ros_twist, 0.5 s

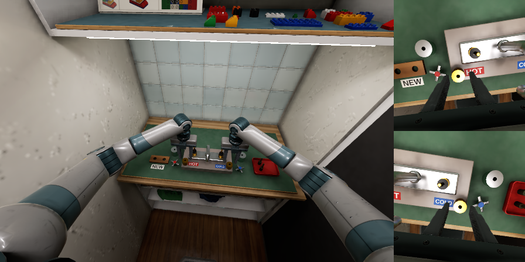R 642 -131 109, 0 0 -100, -1 -100 0, 50. L 645 121 108, 1 0 -100, -1 -100 0, 50. Base. Camera 138 8 821, 71 7 -70, 9 -100 0

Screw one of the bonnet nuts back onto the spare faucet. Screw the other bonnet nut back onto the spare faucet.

right_twist: {linear: {x: 0.000, y: 0.000, z: -0.026}, angular: {x: 0.00, y: 0.00, z: 0.00}}
right_gripper: {position: 0.050}
left_twist: {linear: {x: 0.000, y: 0.001, z: -0.023}, angular: {x: 0.00, y: 0.00, z: 0.00}}
left_gripper: {position: 0.050}
cmd_vel: {linear: {x: 0.000, y: 0.000}, angular: {z: 0.000}}
